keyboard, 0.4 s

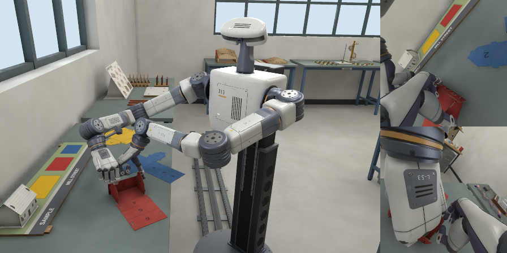R -285 598 947, 2 100 -4, 64 -5 -77, 5, tips 17 32 107, 18 61 107, 6 43 74, -10 40 66, -21 39 60. L -231 619 1019, 18 96 -19, 98 -17 9, 61, tips 15 5 124, 15 -99 126, 6 -43 75, -10 -40 66, -22 -39 59. Base. Camera 673, 1 36 93, 100 -2 0

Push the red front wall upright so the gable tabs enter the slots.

R> a1 f3 s1 x1 thumb 1 1 -1 index 0 0 1 L> a1 x1
